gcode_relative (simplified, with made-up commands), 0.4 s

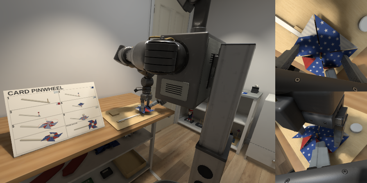R 365 -139 66, 54 62 -57, 75 -66 0, 0. L 389 -101 54, 0 0 -100, 26 -96 0, 100. Base. Camera -168 638 458, 63 -72 -29, -74 -67 5

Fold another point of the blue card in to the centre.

T1 G91 G1 X5.3 Y3.3 Z-1.0
T2 G91 G1 X-0.8 Y-0.5 Z0.1 A-0.1 B-0.1 C-0.7 S100.3
